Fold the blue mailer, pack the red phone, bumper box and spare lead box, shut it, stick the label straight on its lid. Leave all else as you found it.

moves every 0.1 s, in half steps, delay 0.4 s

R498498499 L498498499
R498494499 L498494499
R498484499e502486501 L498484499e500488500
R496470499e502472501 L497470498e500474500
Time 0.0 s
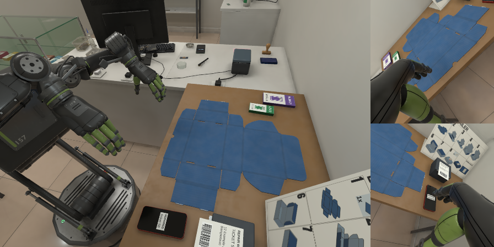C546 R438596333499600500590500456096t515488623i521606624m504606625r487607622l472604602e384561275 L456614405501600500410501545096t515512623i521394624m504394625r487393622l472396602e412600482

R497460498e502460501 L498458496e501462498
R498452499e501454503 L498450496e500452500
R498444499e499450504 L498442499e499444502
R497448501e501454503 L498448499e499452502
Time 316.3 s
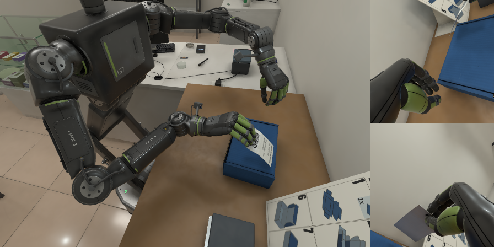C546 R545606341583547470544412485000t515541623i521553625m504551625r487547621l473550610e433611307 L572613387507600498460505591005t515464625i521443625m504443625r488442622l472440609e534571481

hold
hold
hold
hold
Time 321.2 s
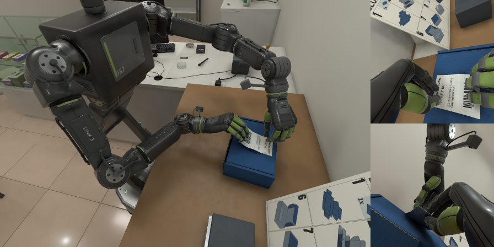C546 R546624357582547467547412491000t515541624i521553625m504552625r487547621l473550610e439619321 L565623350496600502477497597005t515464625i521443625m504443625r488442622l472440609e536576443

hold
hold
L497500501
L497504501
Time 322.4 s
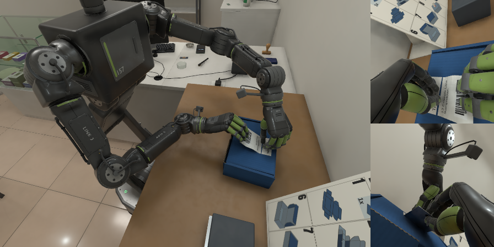C546 R546624357582547467547412491000t515541624i521552625m504552625r487547621l473550610e439619321 L564629349497600500477499597004t515464625i521445625m504445624r488442622l472440609e535579443

hold
Lt499498499m500494502
Li500497502m500494503
Li500497501m500495502
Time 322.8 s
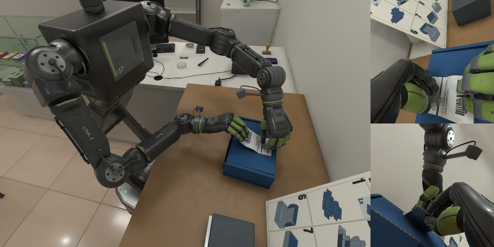C546 R546624357582547467547412491000t515540624i521552625m504552625r487547621l473550610e439619321 L564629349497600500477499597005t515465624i521444625m504445624r488442622l472440609e535579442

L497530505t500494499i499500500m500499501
Lt501490497i500502499m500501500
hold
Lt501491497
Lt501492498
Rt499506498i500496498
Rt500502499i500499499m500499499
Rt500499500i500501500m500501500r500501500l500501500
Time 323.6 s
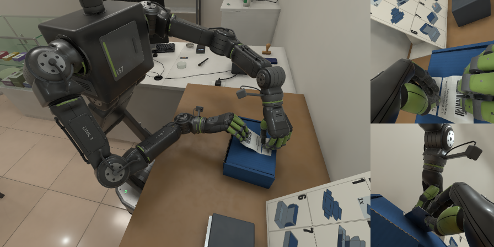C546 R546624357582547467547412491000t515540624i521552625m504552625r487547621l473550610e439619321 L564629349497600500477499597003t515464624i521446624m504445624r488442622l472440609e535580442

Rt500497500i500503500m500504500r500504500l500504500
Rt500497500i500504500m500504500r500504500l500504500
Rl500503500 Lt500495499i500499500
Lt500496499m500499501
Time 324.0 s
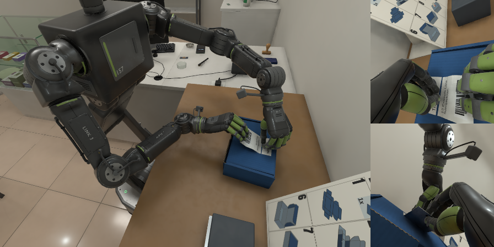C546 R546624357582547467547412491000t514540624i521553624m504552625r487547621l473550610e439619321 L564629349497600501477499597000t515462623i521447624m504446623r488442622l472440609e535580442

Rt500500499m500501500r500501500
Rt500495499i500504500m500507500r500509500l500507500
Rt501495500i500505501l500508500
Rt501495500r500508501l500506499 Lt500495499
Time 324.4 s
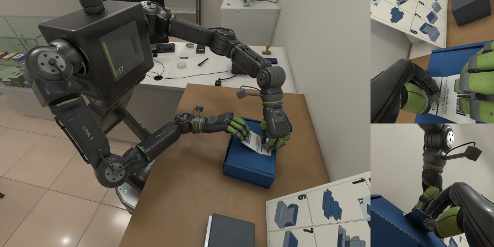C546 R545624357582547467547412491005t514536624i521557624m504556625r487551621l473554610e439619321 L564629349497600501477499597000t515461623i521447624m504446623r488442622l472440609e535580442

Rr500504501l499505500
Rt500494500i500504500m500504500r500506500l499508500
Ri500504500r500505500
Rt500496500l500504500
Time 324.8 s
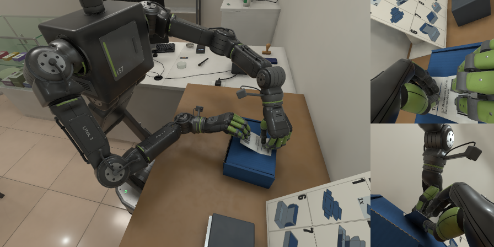C546 R545624357582547467547412491016t515531624i521561625m504562625r487559621l473560610e439619321 L564629349497600501477499597000t515461623i521447624m504446623r488442622l472440609e535580442

hold
R498500499t501499500i500502500m501501500r500501500l500501500 Lt500497499
R489500502
R478498507i500501500
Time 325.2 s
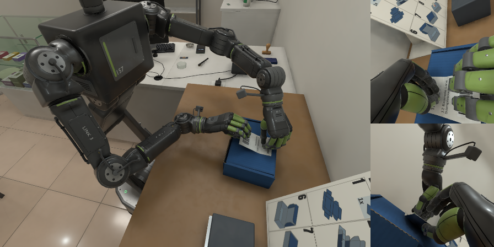C546 R545624357582547467547412491026t515525624i521565625m503566625r487566621l472568609e439619321 L564629349497600501477499597000t516461623i521447624m504446623r488442622l472440609e535580442

R470496514t499501500e488504497 Lt500496499
R462496518t499502499e485506497 Lt500495499i500500501
R458494520t499503499e482508498
R459496519502500501500t499503499e481508500
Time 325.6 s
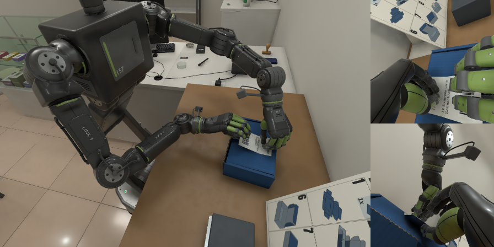C546 R545624357582547467547412491029t516523625i521567625m504567625r487567621l472569609e438619321 L564629349497600501477499597000t516461623i521447624m504447623r488442622l472440609e535580442

R469500511t500502500
R473500511 Lt498498500i500498501
R484498506 Lt498500500m500497502
Lt498501500i500497501
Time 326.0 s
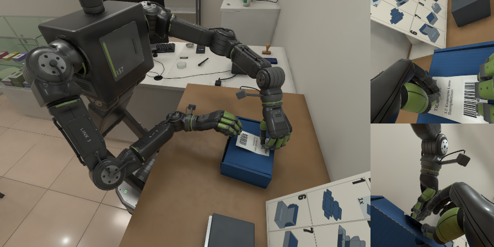C546 R537623360582546467546412491027t515525624i521567625m504567625r487567621l472569609e435621320 L563629348497600500477499597000t518459623i521448624m505447623r488442622l472440609e535580442

R501500498 Li500497501
Lt498502501i500496501
hold
Lt498501501
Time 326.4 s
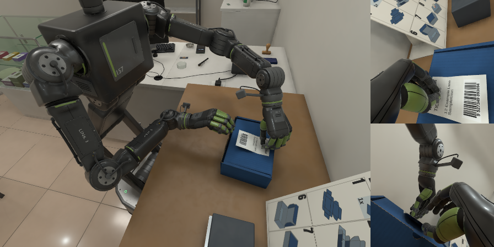C546 R532623362582547468547412491025t515527624i521567625m504567625r487567621l472569609e432622320 L563629348497600500477499597000t518459623i521448624m505447623r488442622l472440609e535580442

R503500499 Li500497501
R506502499
hold
Lt497503501
Lm499497502
hold
R483504503
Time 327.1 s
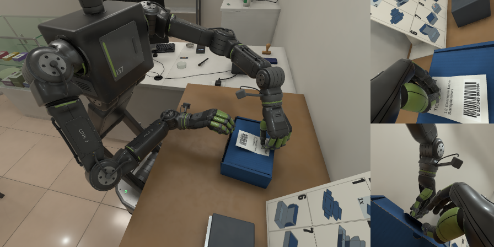C546 R532624362582547467547412491025t515527624i521567625m504567625r487567621l472569609e432622320 L563629348497600500477499597000t518459623i521447624m505447623r488442622l472440609e535580442

R451510509
R440516508501500506500t500501500i500499500r500499500l500498500 Lt498504501
R455518504503498514500t500507499i500495499m500498500e470500487
R474520500505496522500t500504500i500496500m500496500r500497500l500496500e485494486
R490520493506496528500t501509498i500495499m500497499r500497500e495492485
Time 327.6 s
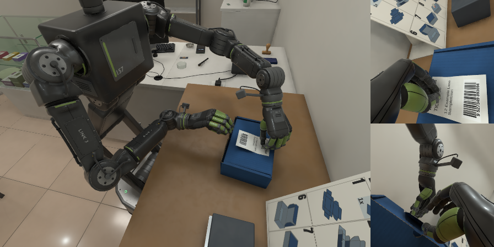C546 R530624363582547468547412491025t515527624i521567625m504567625r487567621l472569609e431622320 L563629348497600500477499597000t517459623i520447624m504447623r488442622l472440609e535580442

R498520492507496533500t500501501i500497500m500496500r500496500l500496500 Lt498502501
R501518491509496534500t500503500m500499500r500497500
R500520493509496534500t501511496i499493498m500496499r500495500l500496500
R498522492507494533500t500501500i500499500m499500500l500497500
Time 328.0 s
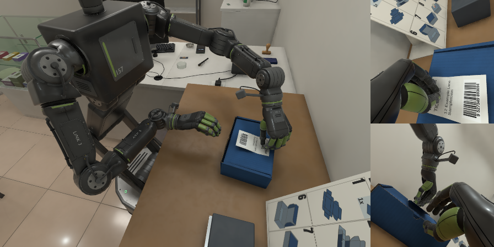C546 R520629363576557470557419490017t515532624i521563625m504564625r487565621l472566609e424623318 L563629348497600500477499597000t517459623i520447624m504447623r488442622l472440609e535580442

R504520491506496528500t500508498i500496499m500497500r500497500l500497500
R508520491505498522500t499496503i500500502m500497501 Lt498503501
R515518491503498514500i500501501m500499501e515488491
R521518490t501508497i500495498m500497499
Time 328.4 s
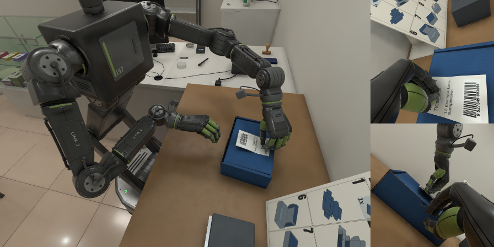C546 R519634362560577477576437488004t516540622i521557624m504561624r487560622l472562609e425621315 L563629348497600500477499597000t517459623i520447624m504447623r488442622l472440609e535580442

R524520489t500499500i500499500m500498500
R525520490i500501501
R520514492
R509506497 Lt498504501
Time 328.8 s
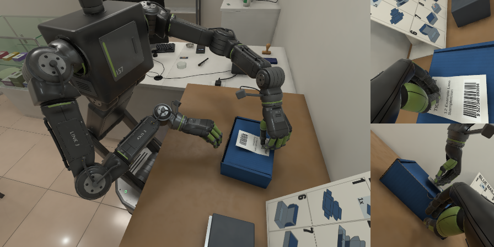C546 R521639360549585480585448488005t515538624i521557625m504559625r487558621l472560609e428618313 L563629348497600500477499597000t517459623i520447624m504447623r488442622l472440609e535580442

Rm500501500
hold
Rm500502501 Lt498503501
L492528512t498502501
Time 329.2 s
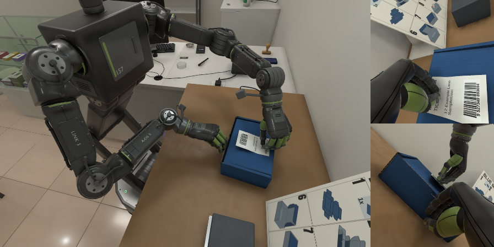C546 R525642358549585480585448488004t515537624i521557625m504556625r487557621l472560609e429618313 L563629348497600500477499597000t517459623i520447624m504447623r488442622l472440609e535580442

L480526516
Rm499502500 L470526521
L461526522
L459526523
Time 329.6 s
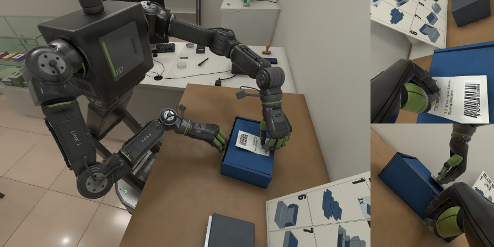C546 R525642358550584480584448488004t515537624i521557625m504556625r487557621l472560609e429618313 L563629348497600500477499597000t517459623i520447624m504447623r488442622l472440609e535580442

L457524522t501505501
Rm500503501 L458526520
L460524521
L460522521t501502501
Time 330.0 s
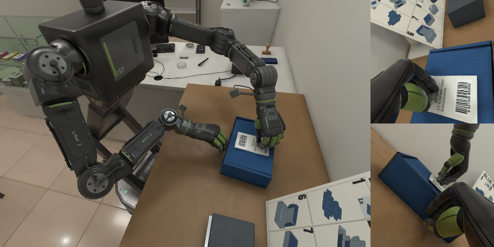C546 R526643358549585480584448488005t515537624i521557625m504556625r487557621l472560609e429618313 L559629351498600499476500597000t514457623i520445624m504446624r488442622l472440609e535581446

L460522521t501499500i501500500
L461522520m500498501
L461522520
Rm500503502 L467522517i500499501
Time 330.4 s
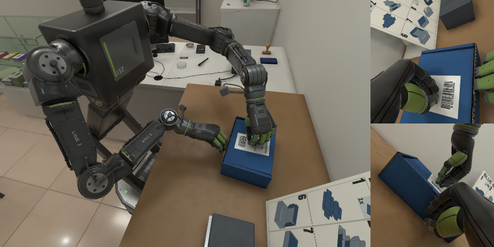C546 R526643358549585480584448488005t515537624i521557625m504557625r487558621l472560609e429618313 L551629354498600500476500597000t514460623i520446624m504446624r488442622l472440609e535582451

hold
hold
hold
R483494508t500493500i500506500m500509500r500506500l500506500 L494494506t501501501
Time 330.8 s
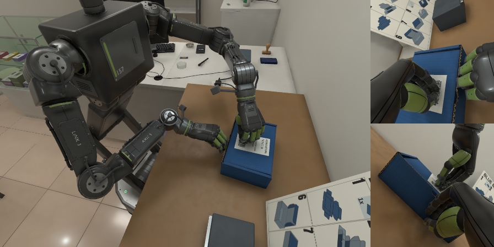C546 R526643358549585480584448488005t515537624i521557625m504557625r487558621l472560609e429618313 L545630357498600500476500597000t514458622i521446624m504446623r488442622l472440609e535583455

R465486510m500510500 L495466508t501505501i500495501m500495502r500497500l500497500
R456468490t500487500i500513500m500513499r500513500l499511500 L497436522t500518501i500484501m500484501r500488500l500488500
R456452464t500495500i500506500m500503499r500505500l500505500e472472455 L494422546t500509501i500493501m500494501r500495500l501495500
R460444445t500487501i500513500m500509500r500511500l500512500e468458443 L494436570t500516500i500486500m500487500r500488500l500487500
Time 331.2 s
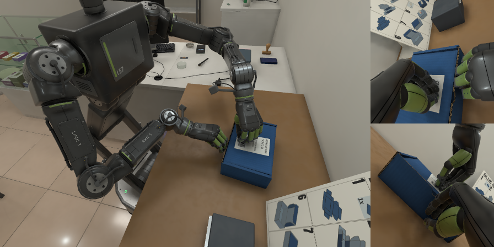C546 R525642358549585480584448488006t515537624i521557625m504558626r487558621l472560609e429618313 L544630357497600500476499597000t514458623i521446624m504445624r488442622l472440609e535583456

R465448436t500495500i500505500m500503500r500505500l500506500e462454442 L496458583t500505500i500496500m500497500r500496500l500496500
R473456428t500488500i500511500m500510500r500511500l500511500e456448443 L496470590t500515500i500485500m500485500r500486500l500486500
R477460423t500496500i500503500m500503500r500504500l500503500 L495476595t500504500i500497500m500496500r500496500l501497500
R476462420t500490500i500509500m500509500r500510500l501507500 L494478597t500513500i500488500m500488500r500488500l501491500
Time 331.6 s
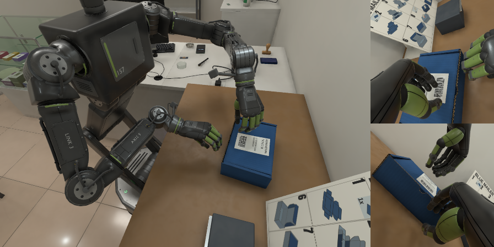C546 R516635354549585480585448488028t515526624i521568625m504570625r487569622l472570609e424616308 L543617364497600501477498597021t515471624i521435626m504434626r488435622l472432609e536578461

R474462419t500496500i500504500m500504500r500504500 L494478597t500504500i500497500m500497500r500496499l500497499
R476462420t500491500i500509500m500509500r500509500l500509499 L495476595t500511500i500489500m500489500r500489499l500489499
R477464425 L495478588
R485478454 L495486554r500494500
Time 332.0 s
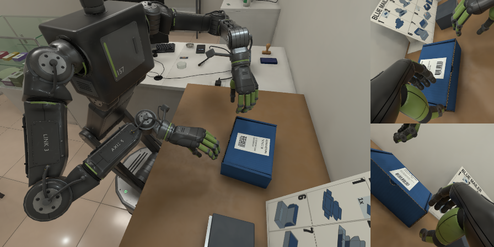C546 R511625338549585480585448488048t515515624i521578626m504578626r487579622l472580610e414605296 L542611384497600501476498597044t515482624i521424626m504423626r488423622l473421610e534574479

R495492485l500501500 L498494518
Rm500501500
hold
hold
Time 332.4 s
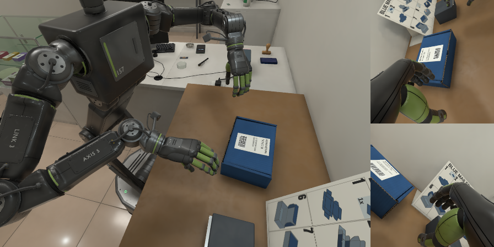C546 R506618321549585480585448488066t515506625i521587626m504587626r487588622l472590609e401590287 L541606404497600501476498597066t515494624i521412626m504412626r488412621l472409609e525569499

R496498502
R493498503
R493498503
hold
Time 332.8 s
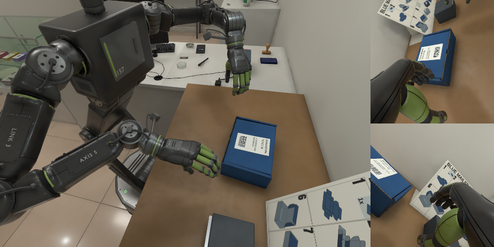C546 R506618320549585480585448488068t515505625i521588626m504589626r487589622l472591609e400589286 L541606404497600502477498597068t515495624i521412626m504411626r488411621l472409609e524568500

R497498501
hold
hold
hold
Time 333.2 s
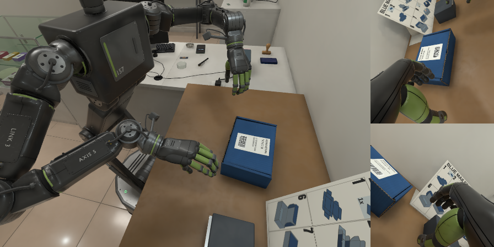C546 R505618321549585480585448488068t515505625i521588626m504589626r487589622l472591609e399588286 L541606404497600502477498597068t515495624i521412626m504411626r488411621l472409609e524568500

hold
hold
hold
hold
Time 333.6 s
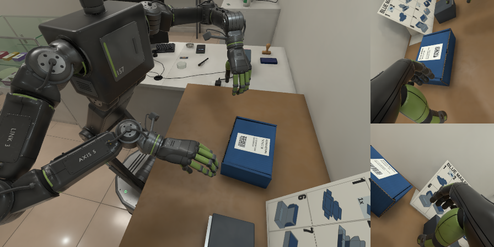C546 R505618320549585480585448488068t515505625i521588626m504589626r487589622l472591609e399588286 L541606404497600502477498597068t515495624i521412626m504411626r488411621l472409609e524568500

hold
hold
hold
hold
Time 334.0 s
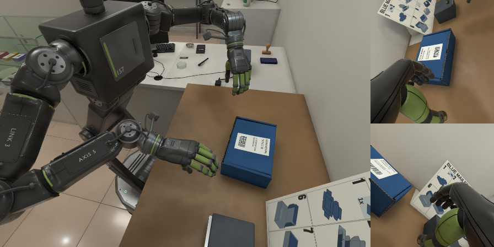C546 R505618321549585480585448488068t515505625i521588626m504589626r487589622l472591609e399588286 L541606404497600502477498597068t515495624i521412626m504411626r488411621l472409609e524568500

done
